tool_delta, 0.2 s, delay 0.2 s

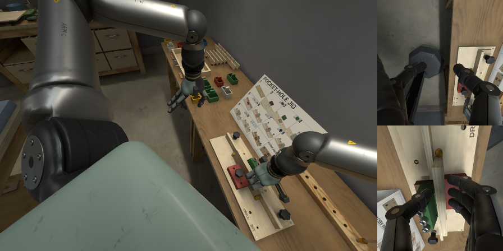R 286 619 180, -1 100 5, -96 1 -28, 26, tips 0 -23 145, 23 21 147, 0 21 147, -23 21 147. L 16 456 458, 1 100 1, 98 -1 20, 44, tips 0 32 145, 23 -100 132, 0 -30 146, -23 -103 129. Base. Head 42 53. Camera 732, 0 80 60, 100 0 0

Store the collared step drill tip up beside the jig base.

R499500478500500500499t500500500i500500500m500500500r500500500 L500500500500500500501t500500500i500496497m500500500r500500499 B500500500 E500500
